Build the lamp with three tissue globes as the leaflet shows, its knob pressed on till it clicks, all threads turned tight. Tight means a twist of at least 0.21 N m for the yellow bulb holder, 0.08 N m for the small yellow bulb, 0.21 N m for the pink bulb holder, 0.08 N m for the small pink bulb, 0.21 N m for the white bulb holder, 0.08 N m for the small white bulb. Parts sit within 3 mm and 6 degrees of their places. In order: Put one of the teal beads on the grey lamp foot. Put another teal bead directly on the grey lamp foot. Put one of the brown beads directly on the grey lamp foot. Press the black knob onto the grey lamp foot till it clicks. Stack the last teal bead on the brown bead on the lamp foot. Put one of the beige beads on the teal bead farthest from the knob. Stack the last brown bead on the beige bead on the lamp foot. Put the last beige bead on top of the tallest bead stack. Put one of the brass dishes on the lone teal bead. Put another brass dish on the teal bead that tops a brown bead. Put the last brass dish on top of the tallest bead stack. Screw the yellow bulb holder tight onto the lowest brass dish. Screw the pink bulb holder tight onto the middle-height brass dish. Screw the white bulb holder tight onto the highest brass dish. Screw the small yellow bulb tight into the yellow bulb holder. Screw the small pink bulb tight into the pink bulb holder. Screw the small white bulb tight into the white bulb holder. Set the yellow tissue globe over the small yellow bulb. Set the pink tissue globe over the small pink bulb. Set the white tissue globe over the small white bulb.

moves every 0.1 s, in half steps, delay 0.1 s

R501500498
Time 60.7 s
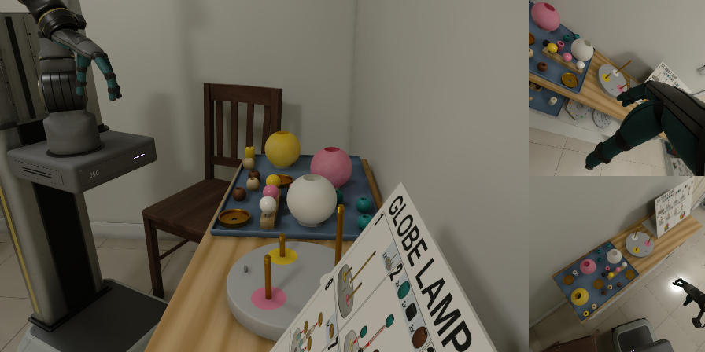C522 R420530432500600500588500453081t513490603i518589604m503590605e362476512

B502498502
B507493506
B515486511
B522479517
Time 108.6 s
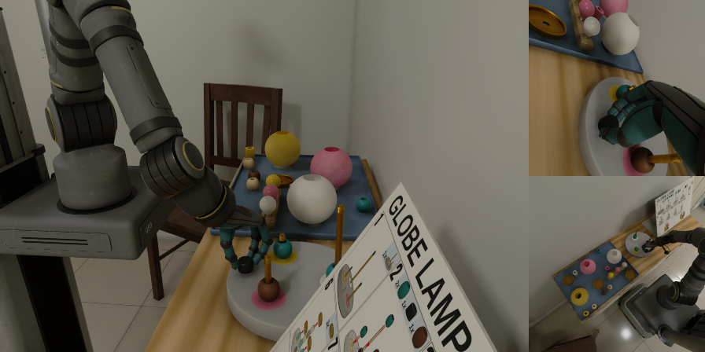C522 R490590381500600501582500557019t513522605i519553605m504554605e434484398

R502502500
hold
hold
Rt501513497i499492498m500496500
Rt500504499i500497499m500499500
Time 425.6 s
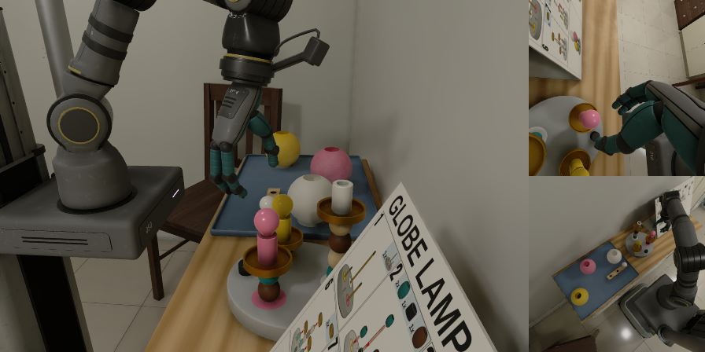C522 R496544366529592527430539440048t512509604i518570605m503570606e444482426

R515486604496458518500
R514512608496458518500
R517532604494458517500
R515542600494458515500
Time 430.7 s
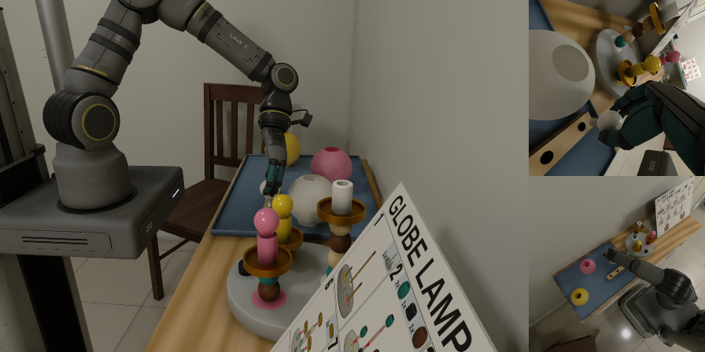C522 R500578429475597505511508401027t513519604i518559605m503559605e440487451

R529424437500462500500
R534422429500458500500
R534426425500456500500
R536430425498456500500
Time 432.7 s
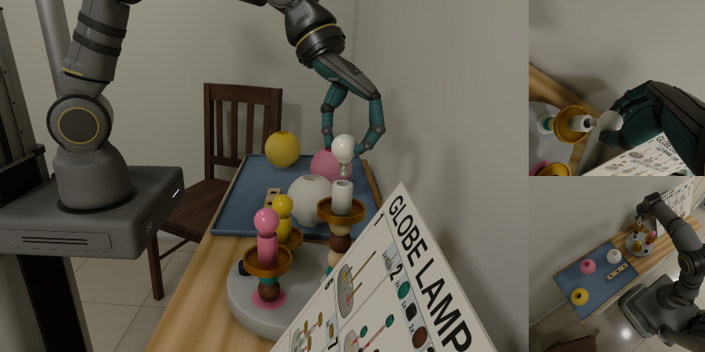C522 R526540373483597481591508458027t512519604i518559605m503559605e440480425

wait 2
R500500500498500502500
hold
R502502500496500504500
hold
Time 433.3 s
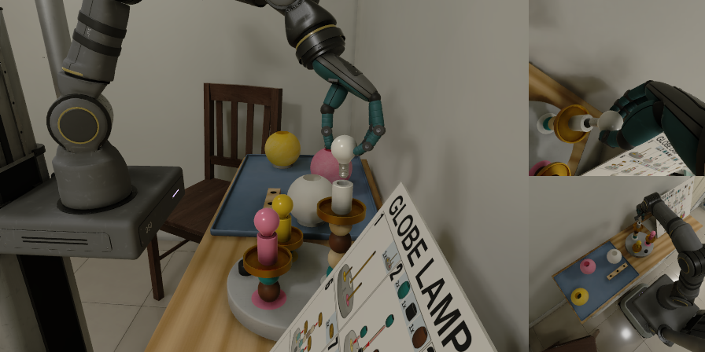C522 R526540373482596480591508458027t512519604i518559605m503559605e440480425

R502502500498500504500
R502500500498500504500
R502502500498500504500
R502504500496500504500
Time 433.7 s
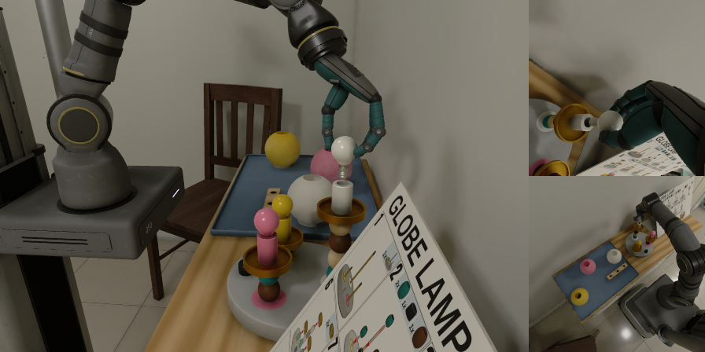C522 R526540373480595478590510458027t512519604i518559605m503559605e442481426

R500506500
R500508500
R500510498
R500512498
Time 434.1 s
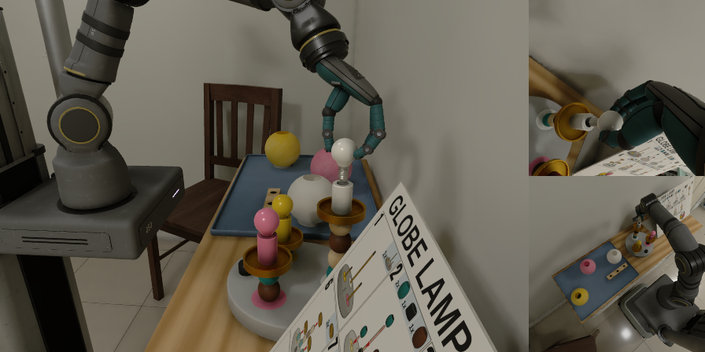C522 R526541374478595476590510458027t512519604i518559605m503559605e442481427

R500516498
R500518500
R500520500
R500514500
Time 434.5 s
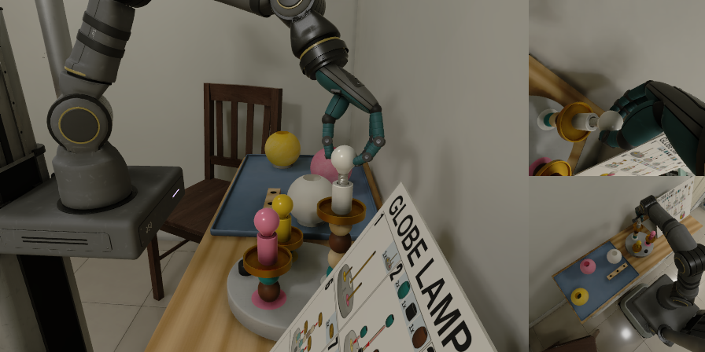C522 R526544373478595476590510458027t512519604i518559605m503559605e443482427

R500508498500502500500
R502502498500518500500
R502502496500540500500e533520528
R503502494500566500500
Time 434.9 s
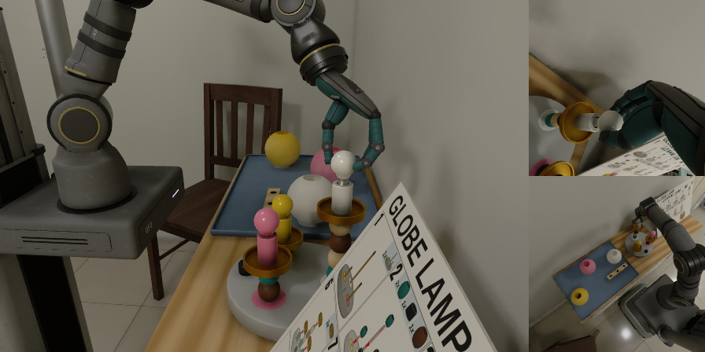C522 R526545374478595477589510455027t512519604i518559605m503559605e443482427

R503502494500586500500
R503502492500598500500
R503502492500600500500
R501502492500594502500
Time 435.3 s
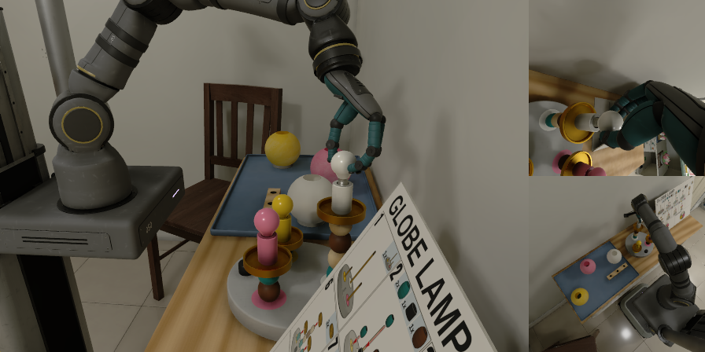C522 R527545373470595490559510420027t512519604i518558605m503559605e454489433

R501502494500582502500
R500502496500554500500
R498502498500526500500
hold
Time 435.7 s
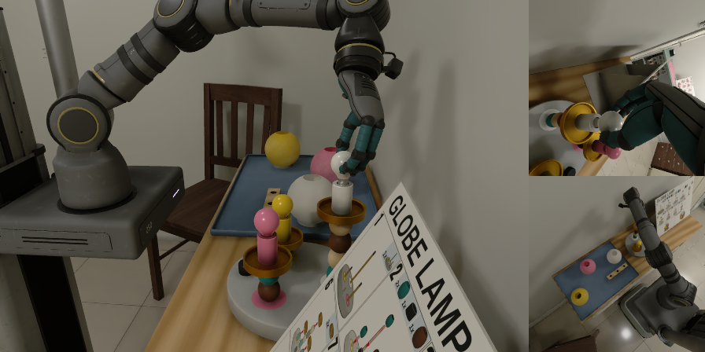C522 R527546373468595506513510401027t511519604i518558605m503559605e466500431

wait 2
Rt501507499i500496499m500498499
Rt499500500i500499500m500499500
Rt500499500i500501500m500501500
R500500498500496500500t500499500i500502500m500502500
R500500500504480496500t500498500i500502500m500503500
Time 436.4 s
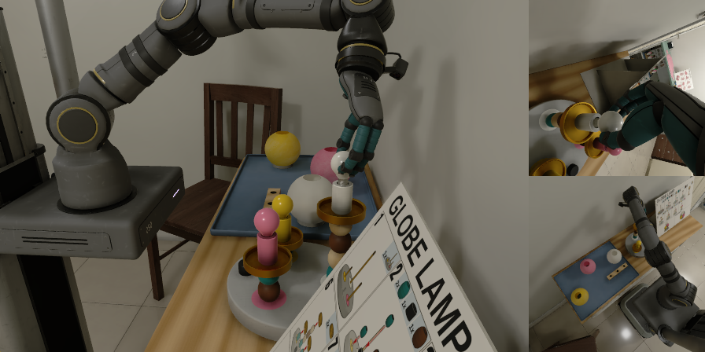C522 R527546373469595507510510401030t511517604i518559605m503560605e466501430

R500500500511458495500t500498500i500503500m500503500
R498498500519430494500t501494500i500506500m500506500
R498498502523408492500i500506500
R500498502527396495500t501497500
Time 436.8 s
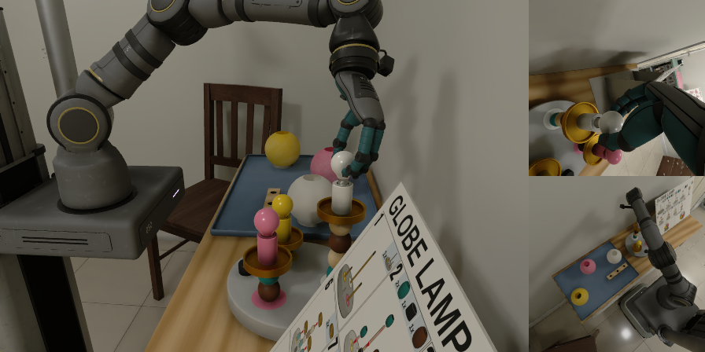C522 R527546373469595505539517409039t511513604i518564605m503565605e458492430

R500498502528392499500t501499500
R502498500528390505500
R502498500527390509500m501501500
R502498500525390515500
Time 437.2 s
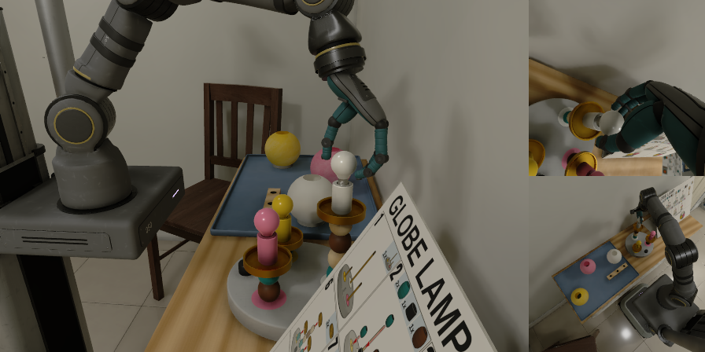C522 R527546373468595501581528449043t512511604i518567605m503567605e452487423

R502500502522392519500
R500500502518390520500
R498500504512390517500
R496500504507388513500
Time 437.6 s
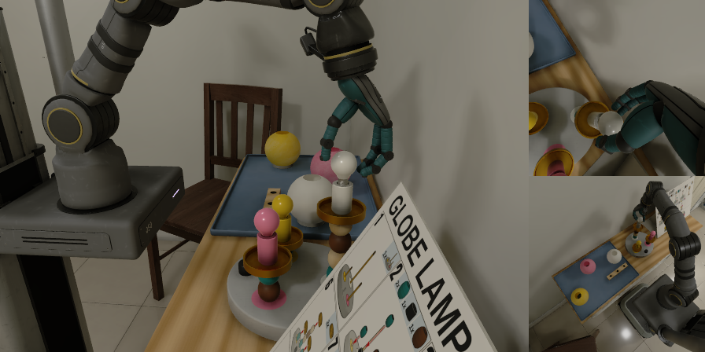C522 R527546374461591488590540514044t512511604i518567605m504568605e455490413

R495500506503386506500
R494500503502386502500
R492500501500386500500e511514489
R492500501500386500500e511512493
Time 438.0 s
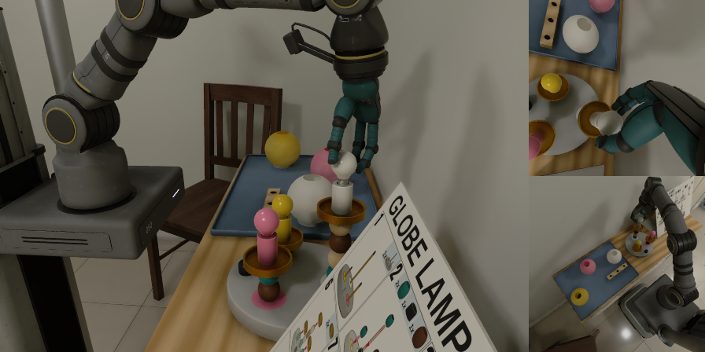C522 R526546374472590466557544570044t512511604i518567605m504568605e458495407

R492500501500386500500
R494500499500396500500
R494500497500410500500
R496500498500442502500
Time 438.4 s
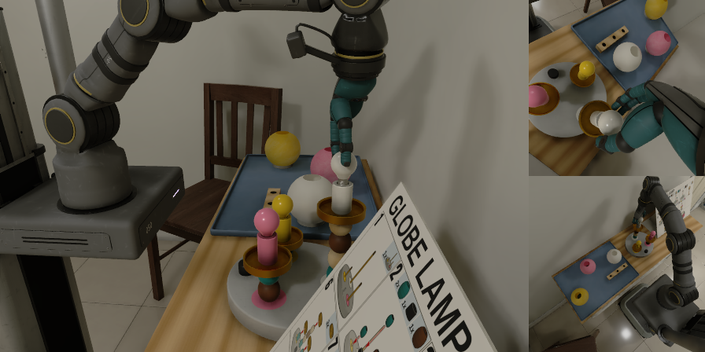C522 R526546374504590457493543590044t512511604i518567605m504568605e459496406

R498500500500472502500
hold
R500500500
R500500500500500500500
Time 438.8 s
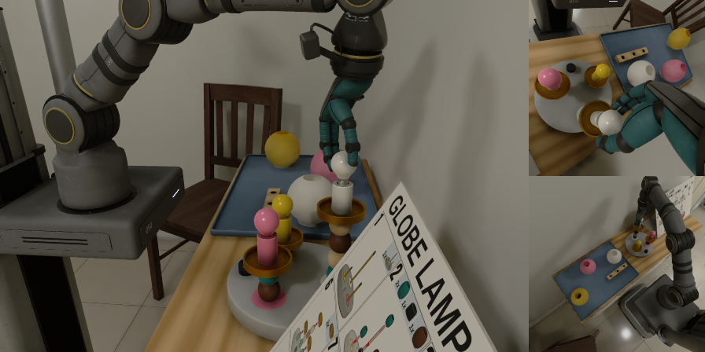C522 R526546373511590458476544587044t512511604i518567605m504568605e460497405

Rt500503500i500497500m500498500
R500498500t500505500i500495500m500495500
Rt500505500
Rt500505500i500496500m500495500
Rt500504500i500496500m500495500
Rt500504500i500496500m500496500
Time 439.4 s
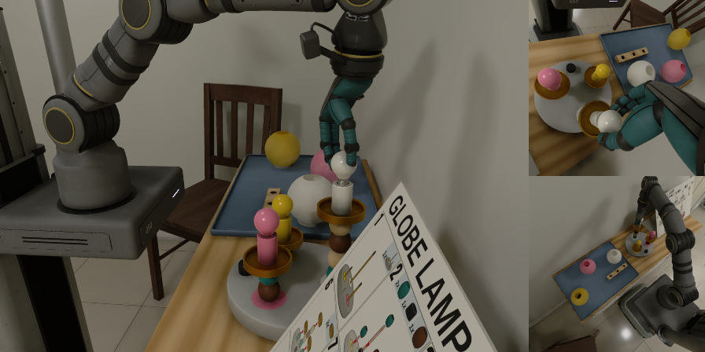C522 R526545374512590458476544587034t513516604i518562605m504563605e460497405

Rt500504500i500496500m500495500
Rt500499500i500501500m500496500
Ri500501500m500498500
Rt500506499i500497500m500500499
R502500500500504500500t501511498i500493499m500498499
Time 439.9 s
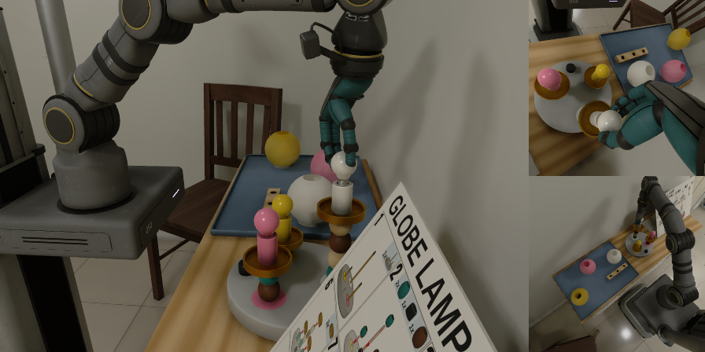C522 R526545374511590458476544587030t513517605i518560605m504558605e460497405

R502500500500526500500t501509498i500495499
R504500500500554500500t501508498i500494498m500497499
R506500501500588500500t501509498
R508500499500612500500i499495499
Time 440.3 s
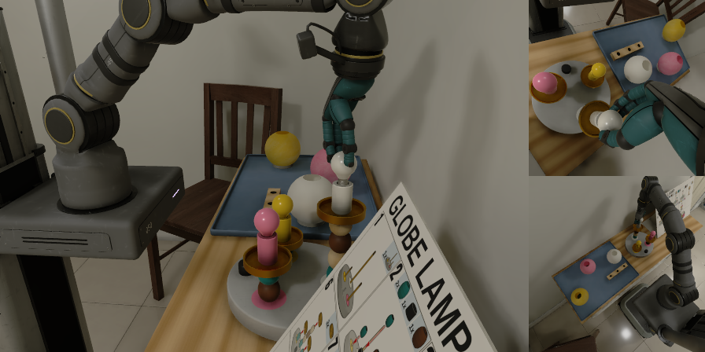C522 R526546374505590457489544589027t513519604i518558605m504558605e460497406

R508498497500628498500
R509498495500634498500t501510498i499494499m500497499
R507498493500634498500t501512497i500493498
R507500493500634500500t501513497i500492498m500496499
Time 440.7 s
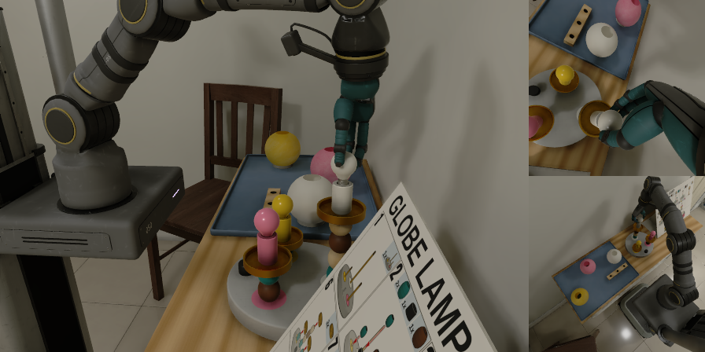C522 R526546373471590467559544568026t512519604i518559605m504558605e458494408

R505498490500634500500e495488530
R503498490500636500500
R501498490500636498500
R499498490500634498500
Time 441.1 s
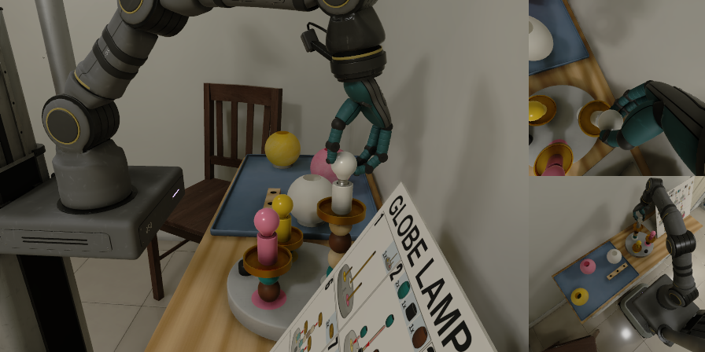C522 R526546373456590495589544511026t512520604i518558605m504558605e458493411

R497498492500634500500
R495500491500634500500
R493500493500636500500
R492498495498636500500
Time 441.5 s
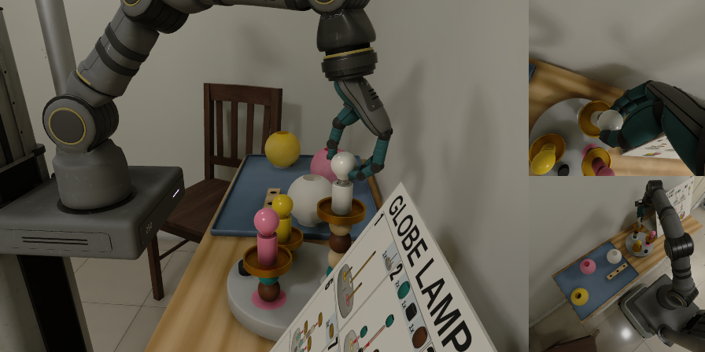C522 R526546373470590532562544435026t512520604i518558605m504558605e457491418

R490498497500634500500
R490498497500634500500e521518528
R490500499500634500500
R492498503500636502500
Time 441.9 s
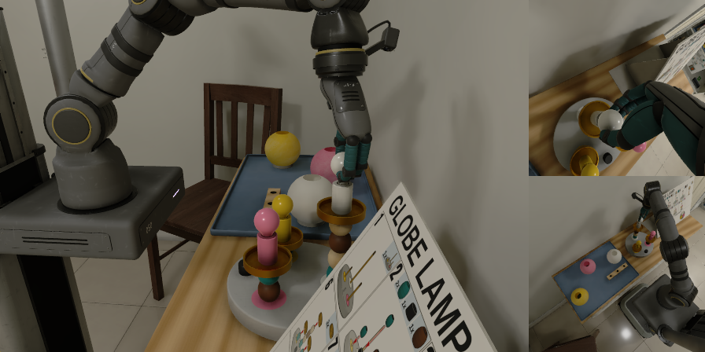C522 R526546373499590544502544410026t512520604i518559605m504558605e459493421

R492498503500636500500
R493500505500632500500
R493500507500622500500
R495500506500606500500t503512498i499491498
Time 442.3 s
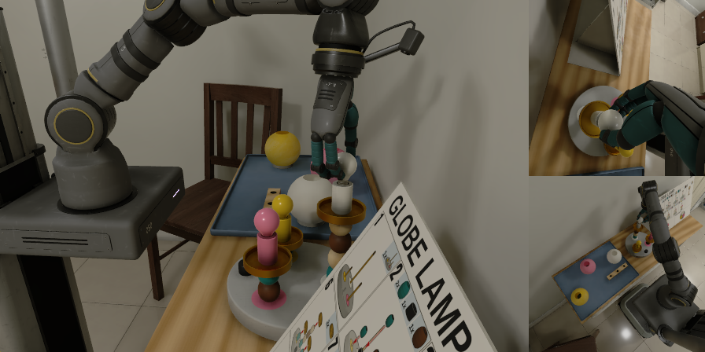C522 R526546373535590527429544445026t512520604i518559605m504558605e464498424

R498498504500570500500
hold
R498498500502510500500
hold
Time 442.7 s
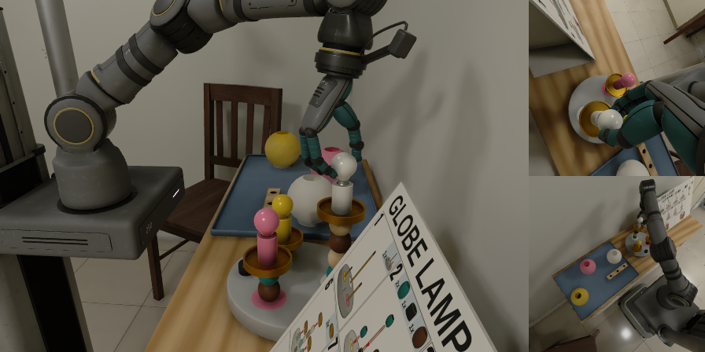C522 R526546373542590511413544476026t513520604i518559605m504558605e466500424

hold
Rt500509498i499493498m500497499
Rt500503500i500498500m500499500
Rt500499500i500501500m500501500
R500498500500496500500t500499500i500501500m500502500
R502500498500474500500t500499500i500502500m500502500
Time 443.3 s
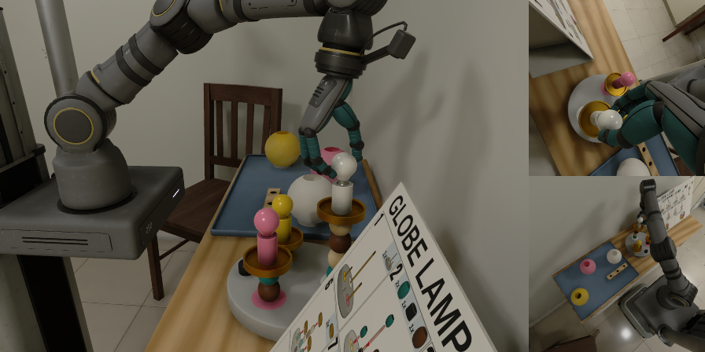C522 R525546373542590511413544477028t513519605i518560605m504559605e466500423

R502500496500446500500t500498500i500502500m500503500
R505500494500412500500t500494500i500506500m500505500
R507498493498386500500t500493500i500507500m500507500
R509498495498372500500i500505500
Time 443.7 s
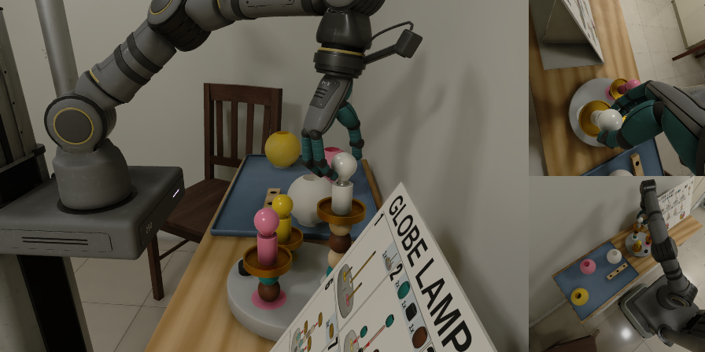C522 R526546373535590526428544447037t513515605i518564605m504563605e464497423

R509500495498366500500i500502500e482480498
R508500497500366500500
R510500499500366500500
R510498501500366500500
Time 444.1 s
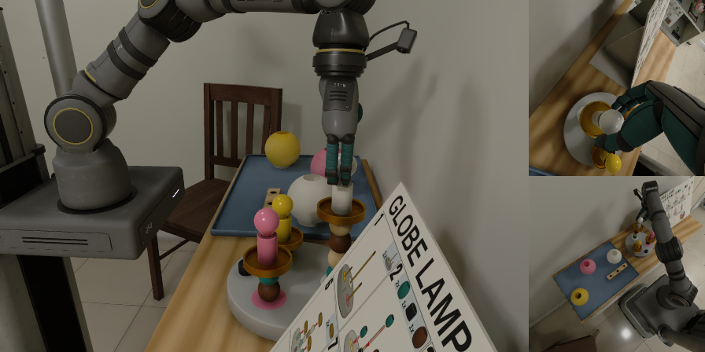C522 R526546373510590543480544412044t513511605i518568605m504567605e461495423

R508498503500364500500
R508498505500364500500t499500500
R506500505500366500500
R505500507500366498500
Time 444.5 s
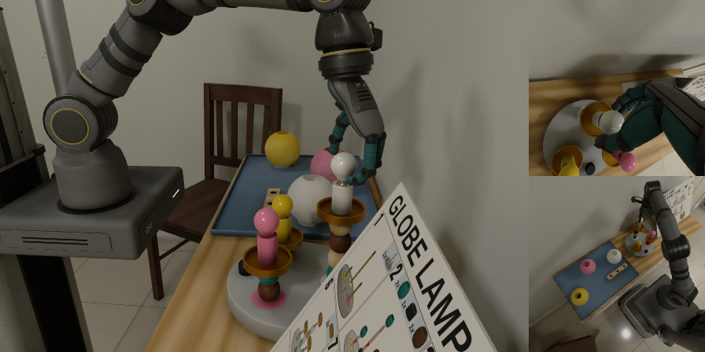C522 R527546373474590536552544427044t513511605i518568605m504568605e458492418

R503500506500366498500
R501498508500364500500
R499498508500364500500
R497500508500366500500
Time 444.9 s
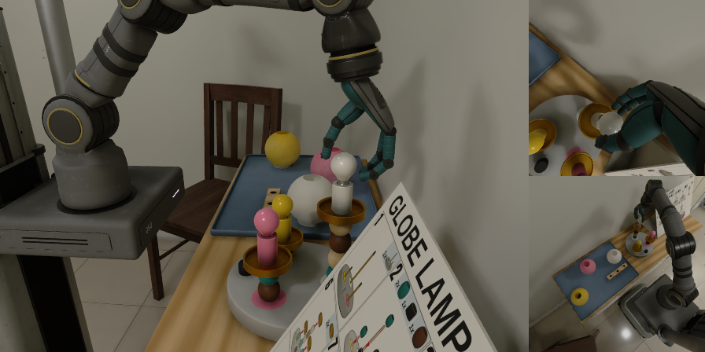C522 R527546374456590500590544499044t512511605i518568605m504568605e457493411

R495500506500366500500
R493500505500366500500e512516483
R492500503500364500500
R492500503500364500500
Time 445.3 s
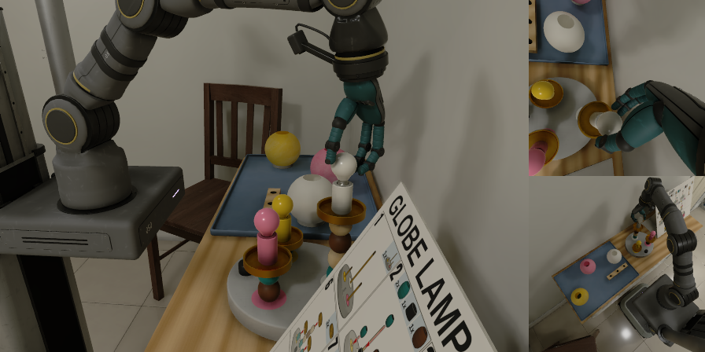C522 R527546374471590468561544566044t512511605i518568605m504568605e459495408

R490500501500368500500
R492500499500378502500
R492498497500394502500
R496500500500430502500
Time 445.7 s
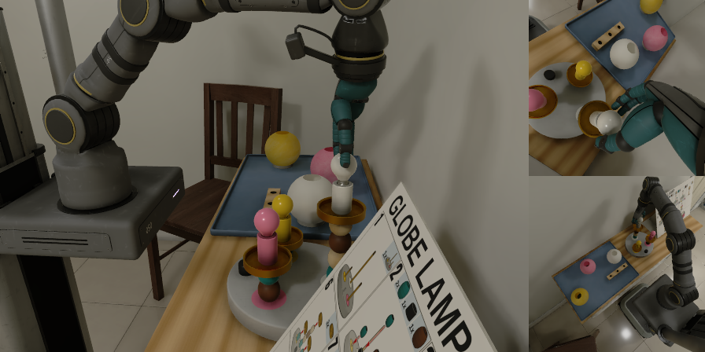C522 R526546374502590456496544590044t512511605i518568605m504568605e460497406

R498500500500466500500
hold
hold
hold
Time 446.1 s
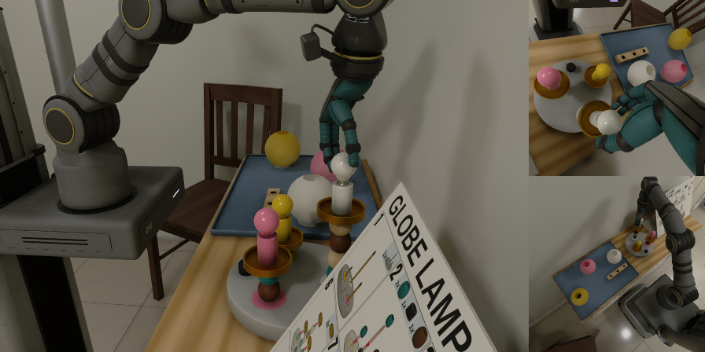C522 R526546374512590458476544587044t512511605i518568605m504568605e460497406

Rt500505500i500495500m500495500
R500500498
Rt500505500i500495500m500495500
Rt500505500i500495500m500495500
Rt500505500i500495500m500495500
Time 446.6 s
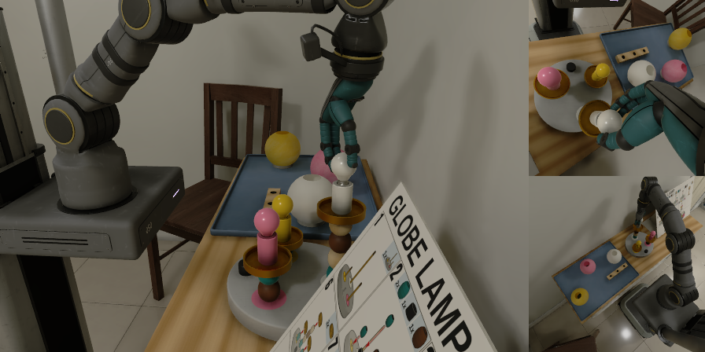C522 R526546374512590458476544587034t512516605i518562605m504562605e460497405

Rt500505500i500495500m500495500
Rt500503500i500499500m500495500
Ri500498500m500499500
Rt501507498i500495499m500499499
R500500500500504500500t501513497i499492498m500498499
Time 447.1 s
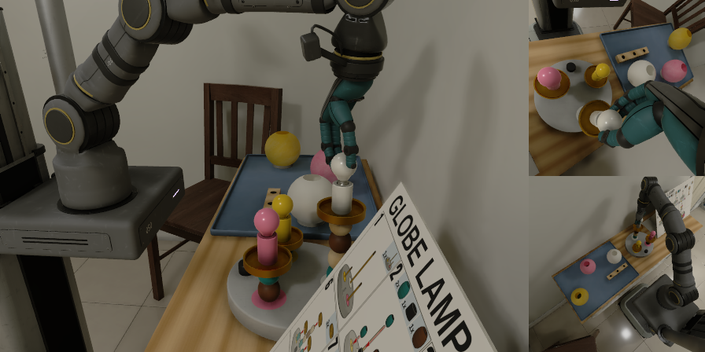C522 R526546374512590458476544587027t513519605i518559606m504558605e460497405

R502500500500526500500t501512497m500497499
R504498500500554500500m500496499
R506498501500588500500i500492498
R508500499500612500500t501512497
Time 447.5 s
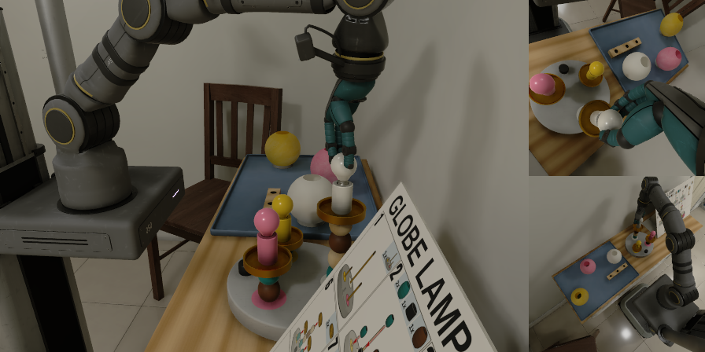C522 R526546373503590456494544590026t512520605i518559605m503558605e460497405

R508500497500628498500
R509498495500634498500t502513497
R507498495502636498500t502514497i499491498m500496499
R505498492502636500500t502515497i499490498
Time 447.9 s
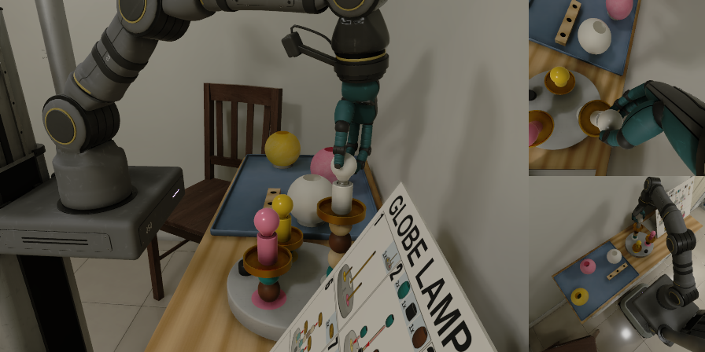C522 R526546373471590467559544568026t512520604i518558605m503558605e459495407

R503498492500634500500e495486530
R503500490500634500500m500495498
R501500490500634498500
R499498490500636498500
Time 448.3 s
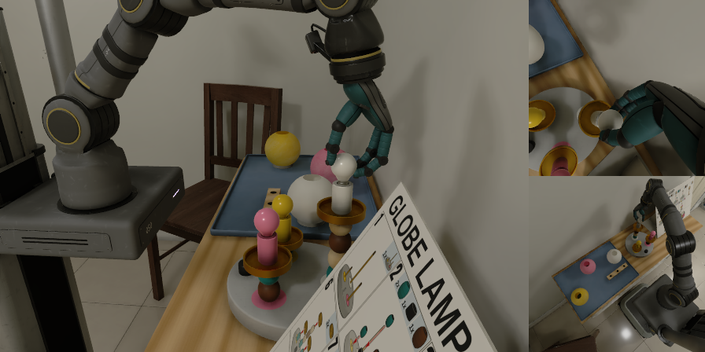C522 R527546373456590504590544493025t512520605i518558606m503557605e457492412

R497498492500636500500
R495500491500636500500
R493500493500634500500
R492498495498634500500
